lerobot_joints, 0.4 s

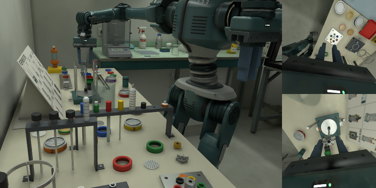R joints 86 87 -92 110 -92 83 -51, 371 -438 204, 0 1 -100, 96 -27 0, 43. L joints 100 84 -83 112 -83 106 -65, 364 417 332, 0 1 -100, 100 -6 -1, 22. Torso joints 495. Base. Camera 864 693 449, -57 -76 -32, -81 59 5
{"right_j1.pos": 85.6, "right_j2.pos": 86.6, "right_j3.pos": -92.3, "right_j4.pos": 109.6, "right_j5.pos": -92.3, "right_j6.pos": 83.5, "right_j7.pos": -51.1, "right_grip.pos": 39, "left_j1.pos": 99.7, "left_j2.pos": 84.2, "left_j3.pos": -83.1, "left_j4.pos": 111.7, "left_j5.pos": -83.4, "left_j6.pos": 105.5, "left_j7.pos": -64.9, "left_grip.pos": 20, "t1.pos": 494.6, "forward.pos": 0.0, "left.pos": 0.0, "turn_left.pos": 0.0}

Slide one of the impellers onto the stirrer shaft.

{"right_j1.pos": 84.5, "right_j2.pos": 86.7, "right_j3.pos": -92.8, "right_j4.pos": 109.1, "right_j5.pos": -93.0, "right_j6.pos": 82.1, "right_j7.pos": -51.5, "right_grip.pos": 30, "left_j1.pos": 99.7, "left_j2.pos": 84.0, "left_j3.pos": -83.2, "left_j4.pos": 111.7, "left_j5.pos": -83.4, "left_j6.pos": 105.4, "left_j7.pos": -64.7, "left_grip.pos": 20, "t1.pos": 495.1, "forward.pos": -0.1, "left.pos": -0.1, "turn_left.pos": 0.0}
